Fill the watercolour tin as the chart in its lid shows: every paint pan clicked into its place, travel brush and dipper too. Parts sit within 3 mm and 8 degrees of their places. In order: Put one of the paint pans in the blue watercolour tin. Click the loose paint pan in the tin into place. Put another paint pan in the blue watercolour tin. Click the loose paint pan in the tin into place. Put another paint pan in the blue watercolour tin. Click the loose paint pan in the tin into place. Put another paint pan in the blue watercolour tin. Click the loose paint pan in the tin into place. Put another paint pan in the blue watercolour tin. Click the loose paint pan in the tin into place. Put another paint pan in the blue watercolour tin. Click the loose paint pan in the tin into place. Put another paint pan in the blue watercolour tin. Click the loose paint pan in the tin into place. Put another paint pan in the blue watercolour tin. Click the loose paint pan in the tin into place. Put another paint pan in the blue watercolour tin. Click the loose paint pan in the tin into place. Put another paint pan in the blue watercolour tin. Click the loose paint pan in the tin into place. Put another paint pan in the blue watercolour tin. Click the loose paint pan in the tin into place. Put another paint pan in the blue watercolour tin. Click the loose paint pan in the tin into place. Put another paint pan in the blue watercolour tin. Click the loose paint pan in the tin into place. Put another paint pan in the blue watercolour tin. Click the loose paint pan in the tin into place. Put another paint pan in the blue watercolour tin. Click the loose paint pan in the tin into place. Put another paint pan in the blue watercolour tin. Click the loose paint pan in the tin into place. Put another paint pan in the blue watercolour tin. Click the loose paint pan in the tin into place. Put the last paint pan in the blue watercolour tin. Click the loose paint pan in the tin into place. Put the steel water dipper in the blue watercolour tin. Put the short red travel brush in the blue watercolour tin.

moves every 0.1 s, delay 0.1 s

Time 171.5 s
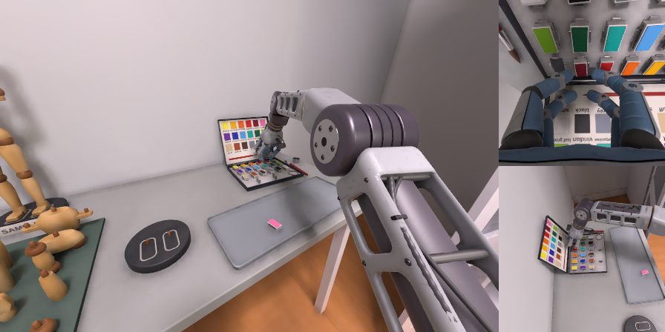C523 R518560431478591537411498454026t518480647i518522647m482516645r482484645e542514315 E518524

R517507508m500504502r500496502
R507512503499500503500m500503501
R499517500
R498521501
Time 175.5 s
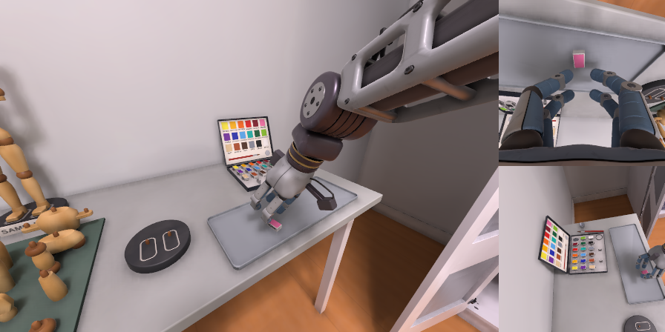C523 R512558331470590531428499431025t518480647i518521647m482520646r482479647e553471225 E518524

R503518501500499499500
R501514501t500502500i500498500m500499500r500502500
R500510500t500505500i500495500m500496500r500505500
R500507500
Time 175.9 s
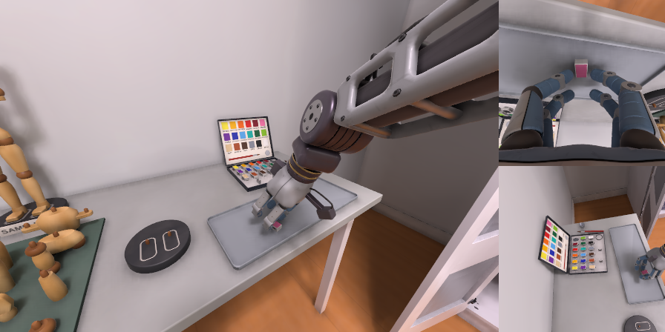C523 R513565331471591530428500430023t518481647i518520647m482520646r482480647e552471227 E518524

Ri500496500m500496500r500504500
R500502500t500508497i500488496m500489496r500511496
Rt500517492i500475489m500477489r500523489
Rt500521489i500470484m500473485r500527485
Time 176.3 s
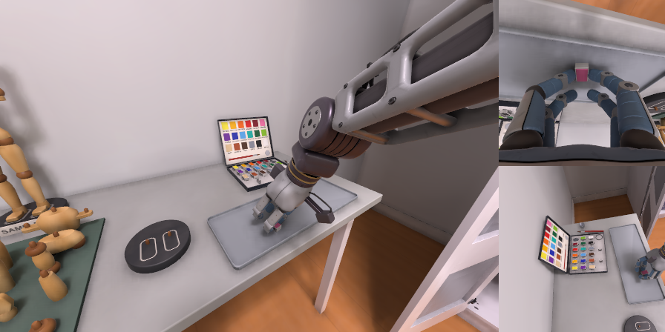C523 R513566331471591530428500430015t518485646i518516646m482511645r482489645e552471228 E518524

Rt500517492i500475488m500485492r500516492
R500496501t500515494i500478491m500490496r500511496
R500488501t500514494i500479491r500510496
R501479506500501500500t500511496i500483494m500494498r500506498
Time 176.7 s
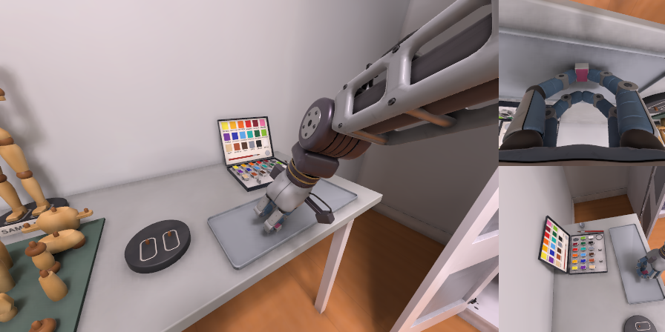C523 R513565331471591530428500430013t518486646i518515646m482506642r482495642e553471227 E518524

R503473517500503500500t500506498i500491497m500501501r500499501
R505478532500504500500t500504499i500494498m500504502r500496502
R506489547500504500500t500504499i500495499m500504502r500496502
R507499557500504500500t500504499m500504501r500496501
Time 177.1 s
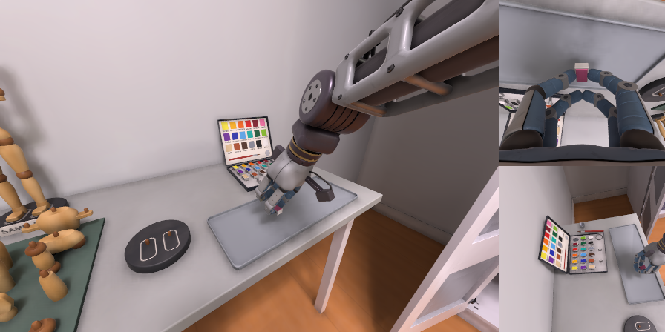C523 R514556340472591531426500433015t518485647i518516646m482509644r482492644e551471235 E518524

R507502560500504500500
R508502560501504500500
R508502559501504500500
R508502559501504500500i500495498r500499500
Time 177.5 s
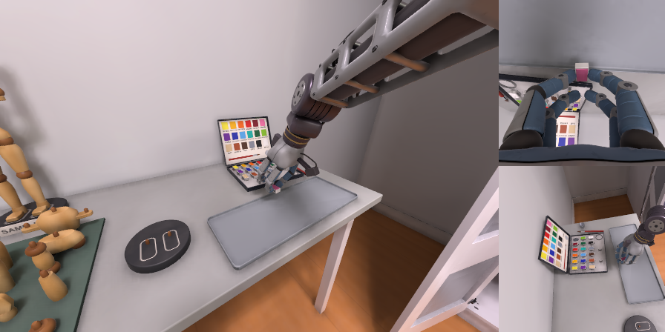C523 R517556364474591532422500437016t518485647i518516647m482512645r482489645e548475256 E518524

R507502559501504500500
R507502559501504500500
R508502559501505500500i500494498
R508502559501505500500
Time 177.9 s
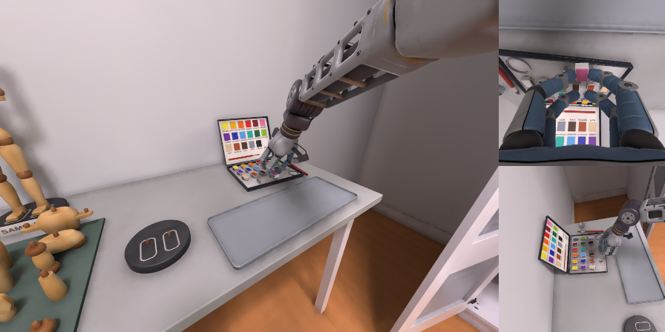C523 R519557388476591534419500442016t518485647i518516647m482512645r482489645e546483277 E518524

R507502559501504500500m500499500r500501500
R507502560501504500500i500493498m500498500r500502500
R508502560500504501500t500505498i500492497r500503499
R507501557501504501500t500506498i500491497m500498499
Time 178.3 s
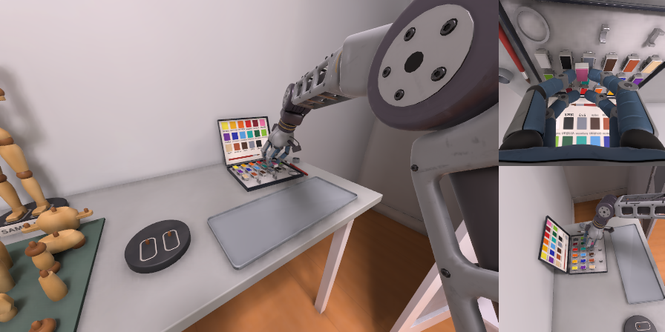C523 R522558412478591535415500447015t518485647i518516647m482511645r482490645e546497299 E518524

R506501551501504500500t500505498i500493498m500499500r500501500
R505500541501504500500t500504499i500495499m500501501r500498501
R505501531501504500500t500503499m500503501r500497501
R503499519501504500500i500496499m500503501r500497501
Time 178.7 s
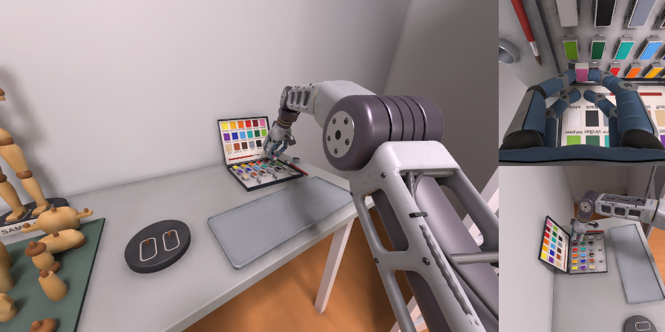C523 R525559431479591536413499451016t518485647i518517647m482510645r482490645e545516317 E518524

R501499509t500502499m500503501
Rr500498501
Ri500497499
hold
